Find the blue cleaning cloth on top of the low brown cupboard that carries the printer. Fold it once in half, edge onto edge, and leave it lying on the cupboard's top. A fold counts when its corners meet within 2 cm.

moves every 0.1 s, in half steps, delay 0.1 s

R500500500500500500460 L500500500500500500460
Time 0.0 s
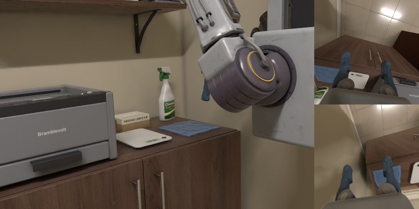C510 R593540539500600500420500440072e615458484 L540537474500600500420500440072e519461420

R488506498500490500460 L494506506500508500460
R468516496502474501460 L483516516501518503460
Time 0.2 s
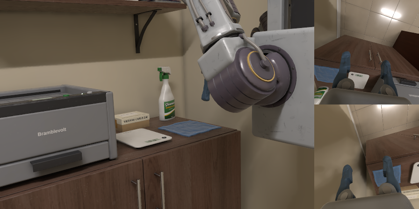C510 R593540539500600500420500440071e615458484 L540537474500600500420500440072e519461420

R438528491504452501460 L468532530501534503500
R414542488506432502462 L455544543503548505460
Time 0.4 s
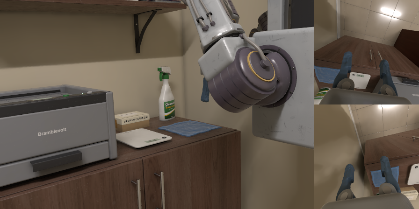C510 R590541539500600500425500434058e614458484 L538538475500600500417500445061e519461420

R398550485505418504500 L449554549503560505467
R392556485505412504500 L445560554503566505500
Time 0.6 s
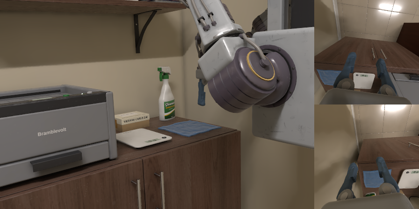C510 R583544538500600502438501421040e610459485 L535542479499600501410499456043e519463422

R392558485505408504500 L446562552505568506500
R393560486505406504500 L447564550505568506500
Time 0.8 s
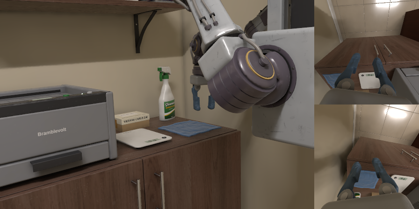C510 R575549537498600503459502409024e605462486 L531547483498600501404498473025e520465426

R398560485505406504500 L449564549505570506500
R404562485507406504500 L450566547505570506500
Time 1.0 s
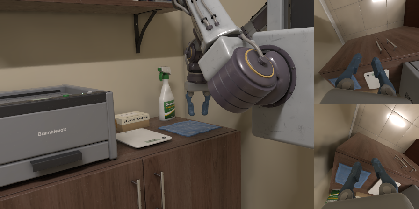C510 R566553536497600503484503401024e599465487 L526552487497600503400497491024e521468429

R410562487507406504500 L454568546505570506500
R414564488507406504500 L455570543505570506500
